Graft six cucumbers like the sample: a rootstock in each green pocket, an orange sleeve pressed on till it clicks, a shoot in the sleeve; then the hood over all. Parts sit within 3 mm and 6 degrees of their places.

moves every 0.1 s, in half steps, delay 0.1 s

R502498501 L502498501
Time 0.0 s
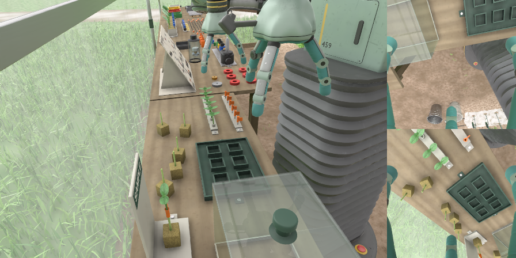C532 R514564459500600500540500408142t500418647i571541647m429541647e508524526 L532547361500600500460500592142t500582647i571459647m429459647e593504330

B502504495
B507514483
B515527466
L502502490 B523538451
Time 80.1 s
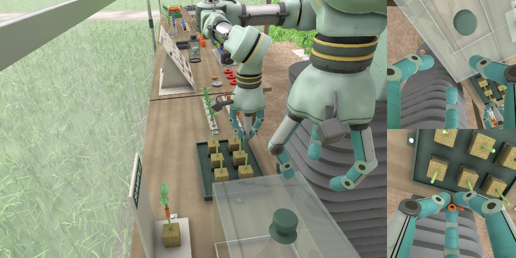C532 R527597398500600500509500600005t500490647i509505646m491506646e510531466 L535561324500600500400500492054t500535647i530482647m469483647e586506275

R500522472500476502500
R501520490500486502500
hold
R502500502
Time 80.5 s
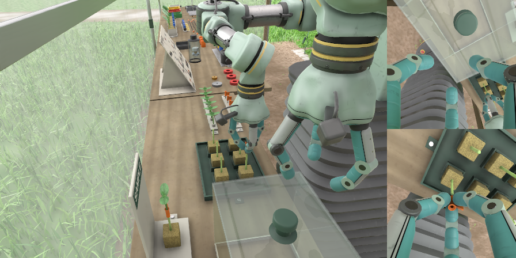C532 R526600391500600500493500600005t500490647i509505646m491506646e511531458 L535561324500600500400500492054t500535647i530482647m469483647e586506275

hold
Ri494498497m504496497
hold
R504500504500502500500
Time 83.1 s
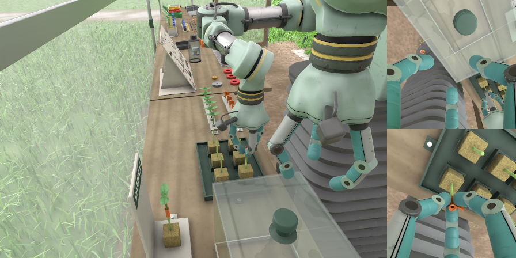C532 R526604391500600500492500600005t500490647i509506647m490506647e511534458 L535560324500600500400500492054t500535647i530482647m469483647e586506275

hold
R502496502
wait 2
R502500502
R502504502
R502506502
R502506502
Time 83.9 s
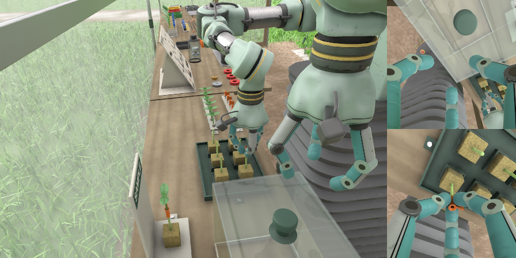C532 R526604391500600500492500600005t500490647i509506647m490506647e511534458 L535560324500600500400500492054t500535647i530482647m469483647e586506275

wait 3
Rt500502499i497498498m503498498
Rt500500501i499500500m501500500
Rt500498500i501501500m499501500
Rt500497500i502502500m497502500
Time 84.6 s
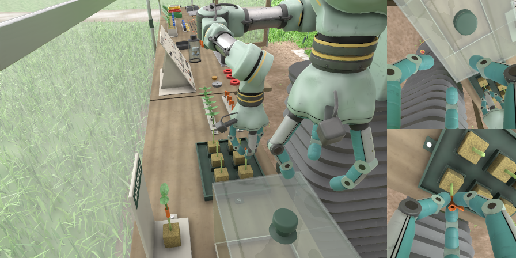C532 R526605391500600500492500600007t500489647i510506647m490506647e511534458 L535561324500600500400500492054t500535647i530482647m469483647e586506275

Rt500496499i504502500m496502500
Rt500493500i506504500m494503500
Rt500494500i505502500
Rt500496500m497501500
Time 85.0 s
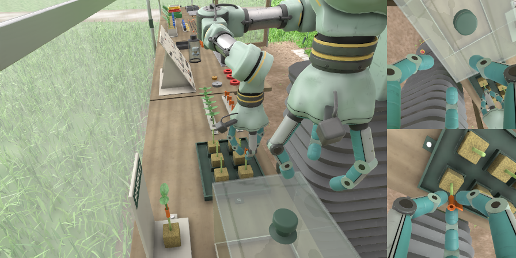C532 R526605391500600500492500600017t500484647i514509647m486508647e511534458 L535561324500600500400500492054t500535647i530482647m469483647e586506275

hold
hold
R502488502
R502472502500502500500
R503452512500512500500
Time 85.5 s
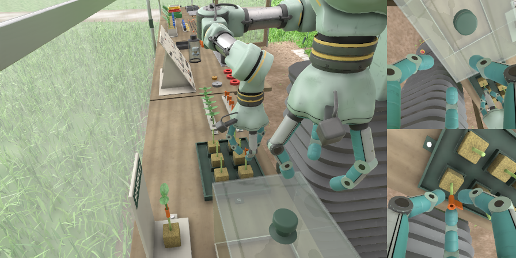C532 R526604391500600500492500600021t500481647i516509647m484509647e511534458 L535561324500600500400500492054t500535647i530482647m469483647e586506275

R503440530500526500500
R505448555500538500500
R508468577500542500500
R508494593500544500500
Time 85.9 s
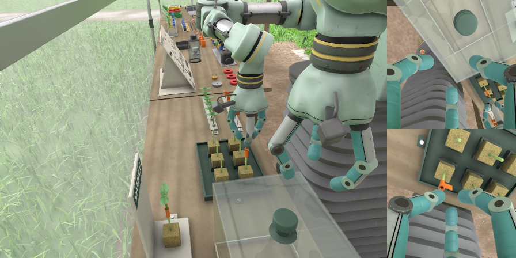C532 R527595397500600500509500600021t500481647i516509647m484509647e511529463 L535561324500600500400500492054t500535647i530482647m469483647e586506275

R508510597500544500500
R508520597500544500500
R508522593500544500500
R508522593500544500500
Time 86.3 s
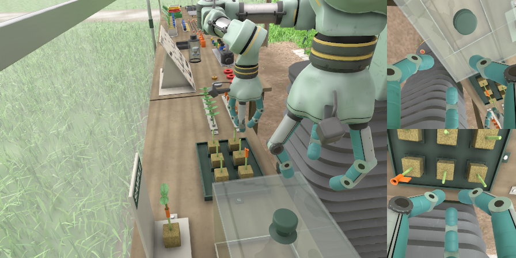C532 R528597414500600500537500593021t500481647i516509647m484509647e511531480 L535560324500600500400500492054t500535647i530482647m469483647e586506275

R508522593500544500500
R508522595500542500500
R508522595500542498500
R508522595500544500500
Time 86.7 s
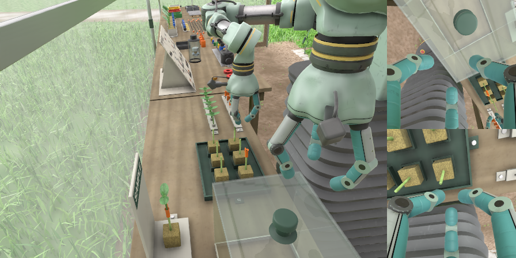C532 R529601429500600500558501581021t500481647i516509647m484509647e516536498 L535561324500600500400500492054t500535647i530482647m469483647e586506275

R508522595500544500500
R508524595502544500500
R508522595502544500500
R508522595500544500500
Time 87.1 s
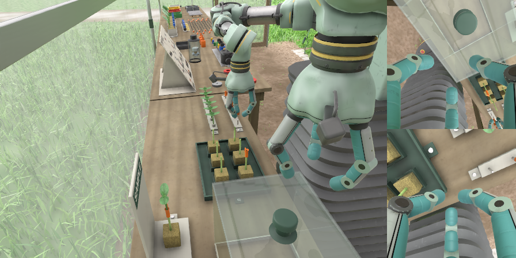C532 R530606449500600500581500559021t500481647i516509647m484509647e525540517 L535560324500600500400500492054t500535647i530482647m469483647e586506275

R508522593500542500500
R508524593500542500500
R508524593500542500500
R507530587500544500500
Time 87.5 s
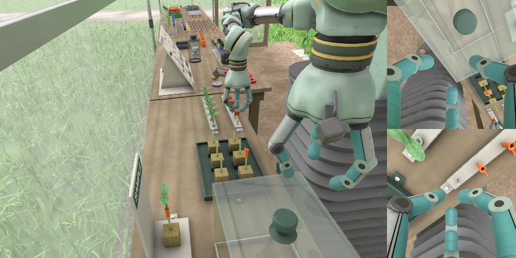C532 R531611466500600500594500534021t500481647i516509647m484509647e540543533 L535560324500600500400500492054t500535647i530482647m469483647e586506275

R506542575500544500500
R504552552502536500500
R504552526
R501538508
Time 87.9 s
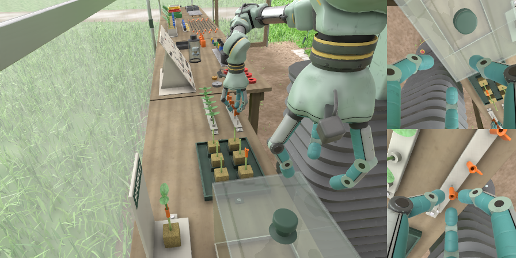C532 R532619479500600500600500510021t500481647i516509647m484509647e554546544 L536560324500600500400500492054t500535647i530482647m469483647e586506275

R502520500
hold
hold
hold
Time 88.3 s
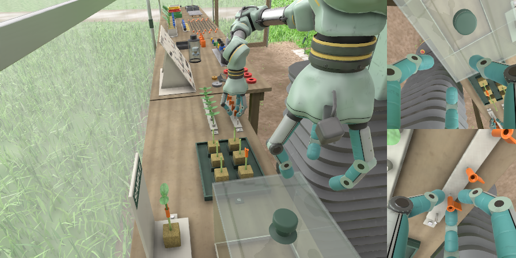C532 R532623479500600500600500509021t500481647i516509647m484509647e554549544 L535560324500600500400500492054t500535647i530482647m469483647e586506275

hold
hold
R500498498
hold
hold
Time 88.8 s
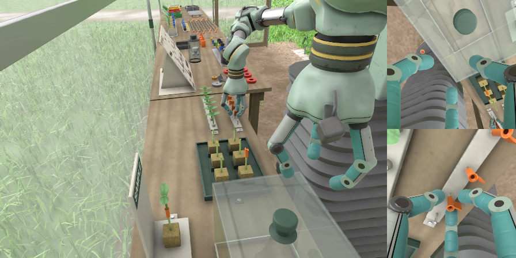C532 R532623479500600500600500509021t500481647i516509647m484509647e554549544 L535560324500600500400500492054t500535647i530482647m469483647e586506275

hold
Rt500505500i496498500m504498500
R502496500i496497500
Rt500505500i496497500m505497500
Rt500505500i495497500m505497500
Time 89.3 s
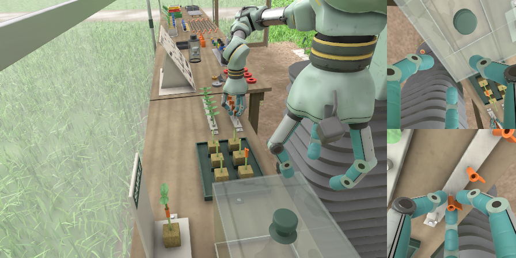C532 R532623479500600500600500509014t500486647i513508647m487508647e554549544 L535560324500600500400500492054t500535647i530482647m469483647e586506275

Rt500505500i495497500m505497500
Rt500505500i495498500m505497500
Rt500500499i495497499m501500499
Rt500503498i497498498m504498497
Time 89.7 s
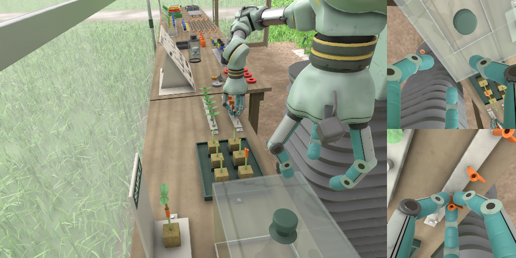C532 R531623479500600500600500509007t500489648i509505647m490506648e554548543 L535560324500600500400500492054t500535647i530482647m469483647e586506275

Rt500506497i494496496m508496495
R502496500t500505498i496498497m506496497
R502484500
R502470498500496500500
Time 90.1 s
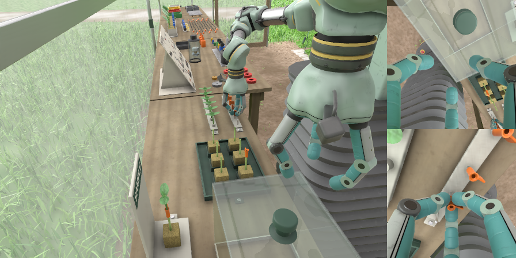C532 R531623479500600500600500509005t500489647i509504647m490506647e554548544 L535560324500600500400500492054t500535647i530482647m469483647e586506275

R499450490500484500500
R496436476500470500500
R490434453500460500500
R484444432500458500500
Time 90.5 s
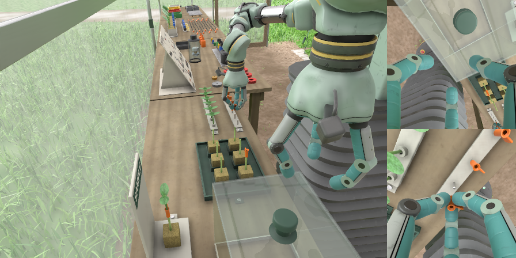C532 R531614476500600500598500521006t500489647i509505646m490506647e552545543 L535560324500600500400500492054t500535647i530482647m469483647e586506275

R481458416500458500500
R477470410500458500500
R478478408500458500500
R478482408498458500500
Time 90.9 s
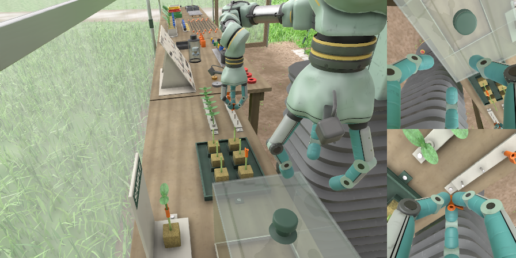C532 R527607463500600500590500543006t500489647i509505646m490506647e538542532 L535560324500600500400500492054t500535647i530482647m469483647e586506275

R478482406498458500500
R478482406498458500500
R478482406500458502500
R478482408500458502500
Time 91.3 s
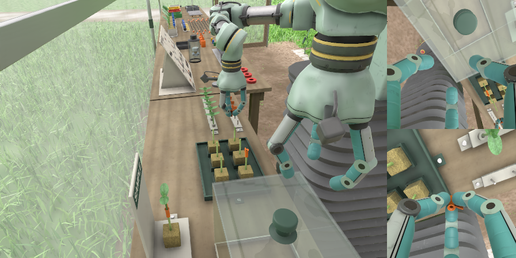C532 R522603443500600500573500568006t500489647i509505646m490506647e525540515 L535560324500600500400500492054t500535647i530482647m469483647e586506275

R478482408500458500500
R478482408498458500500i495499498m505495497
R478482408498458500500
R477482410498458502500
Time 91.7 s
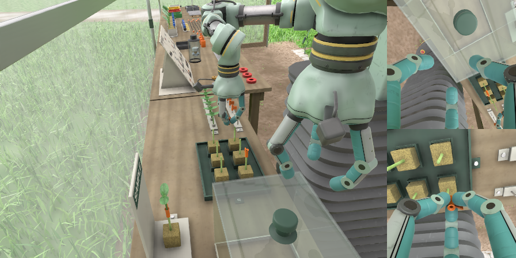C532 R518601426500600500552500586006t500489647i509505646m490505647e516536498 L535561324500600500400500492054t500535647i530482647m469483647e586506275

R477482410500458502500
R479482410500458500500
R478482408500458500500
R477482410498458500500
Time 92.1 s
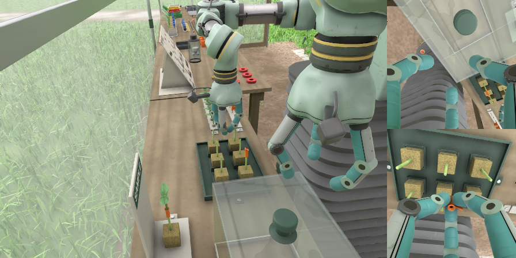C532 R514598411500600500530500595006t500489647i509505647m490505647e511532480 L535561324500600500400500492054t500535647i530482647m469483647e586506275

R477488412498458502500
R481496418498460502500
R487512443500466500500
R493524469500476500500
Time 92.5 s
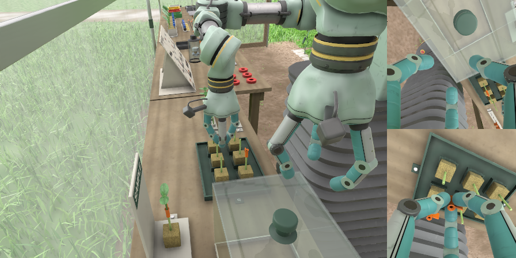C532 R509596392500600500500500600006t500489647i509505647m490505647e511529464 L535561324500600500400500492054t500535647i530482647m469483647e586506275

R499522490500486500500t500505498i496498498m506497497
R502510500498494502500i496497498
Rm507497497
Ri495497498m506496497
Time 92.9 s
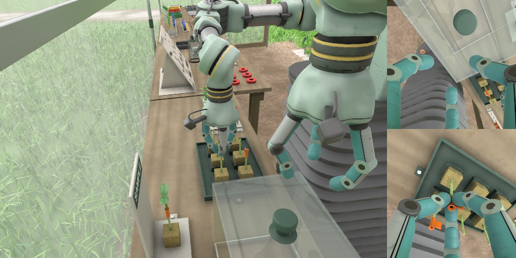C532 R509600389500600500492500600005t500490647i509505647m490506647e511530459 L535561324500600500400500492054t500535647i530482647m469483647e586506275

hold
R502498502500502500500
R502502502500510500500
R502508500500518500500
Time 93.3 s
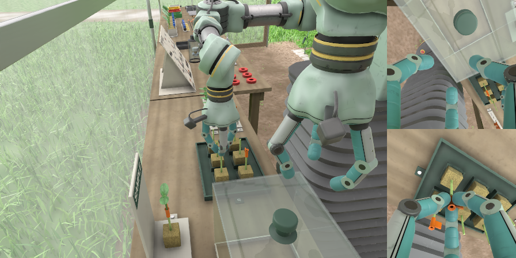C532 R509600389500600500492500600005t500490647i509505647m490506647e511531459 L535561324500600500400500492054t500535647i530482647m469483647e586506275

R504510500500516500500t500504498i495499497m505496497
R504510502
R504510502
R502510502
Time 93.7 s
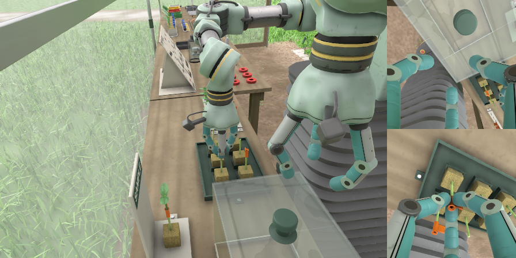C532 R509602389500600500501500600005t500490647i509505646m490506647e511532459 L535561324500600500400500492054t500535647i530482647m469483647e586506275

R502510502
R502508502
R502508502
R502506502i496498498
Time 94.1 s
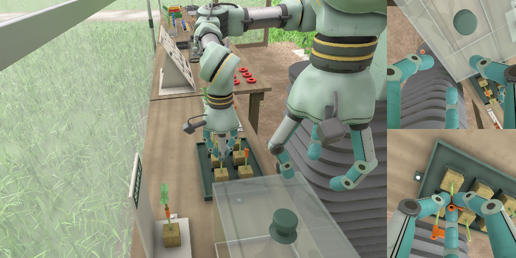C532 R509604389500600500501500600005t500490647i509505646m490506647e511534459 L535561324500600500400500492054t500535647i530482647m469483647e586506275

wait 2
Ri495497498m506496497
Rt500504498m507495496
hold
Ri495497497
R502498502
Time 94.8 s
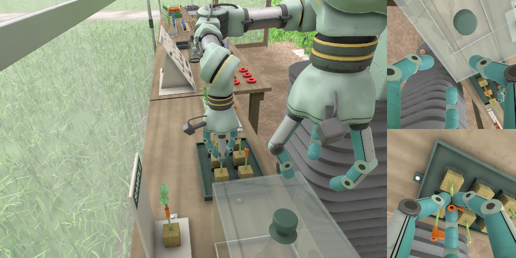C532 R509605389500600500501500600005t500490647i509505646m490505647e511534459 L535561324500600500400500492054t500535647i530482647m469483647e586506275

R502494502
R502490502
R502488502
hold
hold
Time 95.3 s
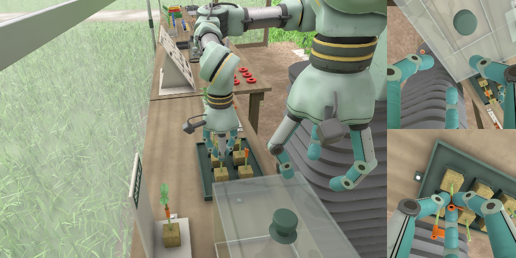C532 R509604389500600500501500600005t500490647i509505646m490505647e511534459 L535561324500600500400500492054t500535647i530482647m469483647e586506275

hold
R502496502
hold
R502496502
R502496504
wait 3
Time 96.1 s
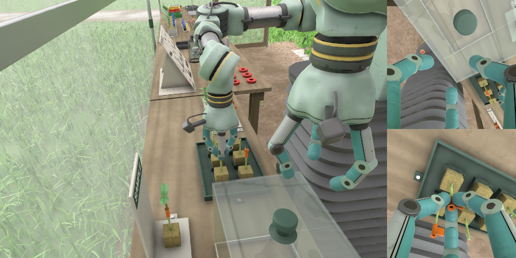C532 R508603389500600500501500600005t500490647i509505646m490505647e511533459 L535561324500600500400500492054t500535647i530482647m469483647e586506275

R502500502500496500500
R502504500500494500500
R504506500500494500500
R504506500
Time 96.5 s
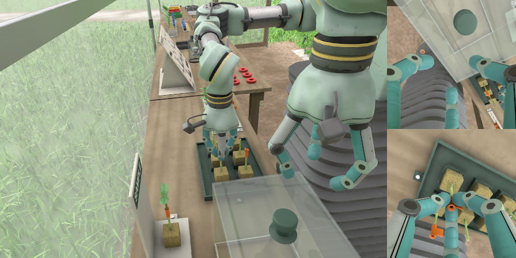C532 R508604389500600500499500600005t500490647i509505646m490505647e511533459 L535560324500600500400500492054t500535647i530482647m469483647e586506275

R502502502
hold
hold
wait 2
R502500502
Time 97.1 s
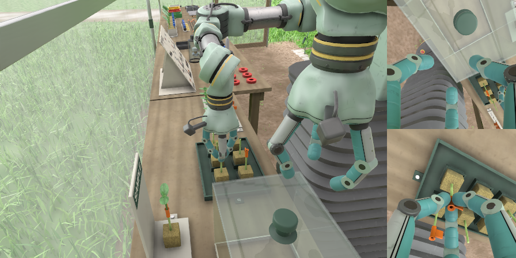C532 R509605389500600500497500600005t500490647i509505646m490505647e511534459 L535561324500600500400500492054t500535647i530482647m469483647e586506275

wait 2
Rt500503499i498499499m504498498
Rt500499500i500500501m501500500
Rt500498500i501501500m499501500
Rt500497500i502501500m497501500
Rt500496500i503502500m496502500
Rt500494500i506504500m494503500
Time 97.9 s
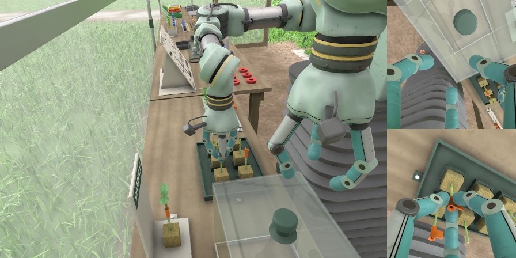C532 R509605389500600500497500600008t500488647i510505647m489506647e511534459 L535561324500600500400500492054t500535647i530482647m469483647e586506275

Ri505503500
Rm497502500
hold
hold
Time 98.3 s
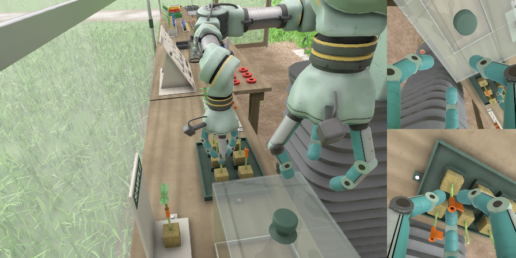C532 R509605389500600500497500600021t500482647i515509647m484509647e511534459 L535561324500600500400500492054t500535647i530482647m469483647e586506275

R502488502
R502472502
R505454512500510500500
R509438533500524500500
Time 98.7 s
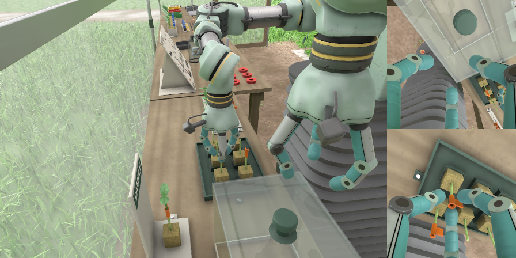C532 R508602389500600500498500600021t500482647i516509647m483510647e511533459 L535561324500600500400500492054t500535647i530482647m469483647e586506275

R515444559500538500500
R521466588500542500500
R525494604500542500500
R527512613500542500500
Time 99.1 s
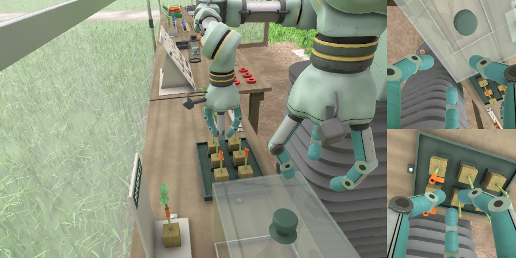C532 R511594401500600500520500598021t500482647i516509647m483510647e511528468 L535561324500600500400500492054t500535647i530482647m469483647e586506275

R527520611500542500500e513532603
R527524611500544500500
R525522608500544500500
R527526611500542500500
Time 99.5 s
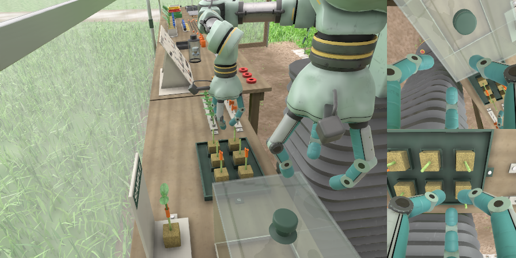C532 R515598421499600500546501589021t500482647i516509647m483510647e513532489 L535560324500600500400500492054t500535647i530482647m469483647e586505275

R527524609500542498500
R527522611500542498500
R527522611500542500500
R525522610502542500500
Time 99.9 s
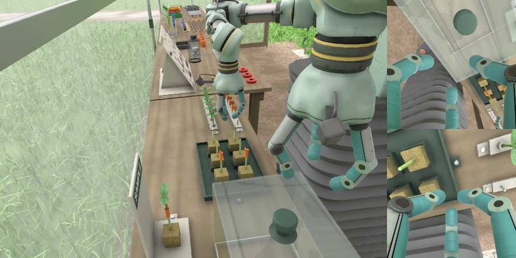C532 R520603441500600499569500573021t500482647i516509647m483510647e521537509 L535561324500600500400500492054t500535647i530482647m469483647e586505275

R527522609502542500500
R525522608502542500500
R527522609500542500500
R525522610500542500500
